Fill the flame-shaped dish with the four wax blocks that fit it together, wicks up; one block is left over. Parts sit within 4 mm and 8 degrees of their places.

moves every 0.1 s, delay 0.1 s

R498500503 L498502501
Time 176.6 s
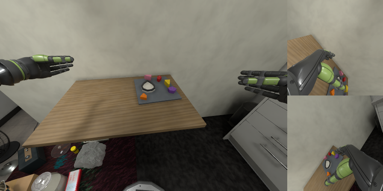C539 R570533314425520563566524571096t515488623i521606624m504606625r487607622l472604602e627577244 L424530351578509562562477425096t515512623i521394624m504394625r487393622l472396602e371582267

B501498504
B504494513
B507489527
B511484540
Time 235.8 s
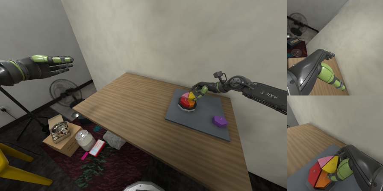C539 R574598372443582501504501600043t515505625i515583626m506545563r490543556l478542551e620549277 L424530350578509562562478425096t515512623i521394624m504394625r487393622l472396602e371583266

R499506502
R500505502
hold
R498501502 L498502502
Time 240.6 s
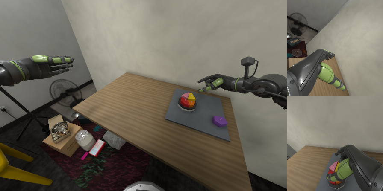C539 R573571360427561531538500592049t515503625i515591626m506544574r490541566l479539559e628547256 L423530350578509562562478425096t515512623i521394624m504394625r487393622l472396602e371583266

done
